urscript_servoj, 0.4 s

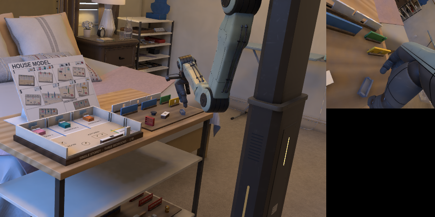R joints 33 7 102 -18 -74 2, 501 -345 73, -17 -20 -97, 75 -66 0, 40, tips 19 16 148, 19 97 150, 8 53 90, -13 49 79. Torso joints 725. Base. Camera -610 1330 658, 57 -77 -30, -78 -61 10
servoj([0.5806, 0.1299, 1.7810, -0.3078, -1.2864, 0.0430])
rq_move(167)
set_thumb([0.019, 0.016, 0.148])
set_index([0.019, 0.097, 0.150])
set_middle([0.008, 0.053, 0.090])
set_ring([-0.013, 0.049, 0.079])
set_torso([0.725])
set_base([0.000, 0.000, 0.0000])

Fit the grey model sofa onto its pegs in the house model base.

servoj([0.5804, 0.1158, 1.7035, -0.3171, -1.1999, 0.0732])
rq_move(166)
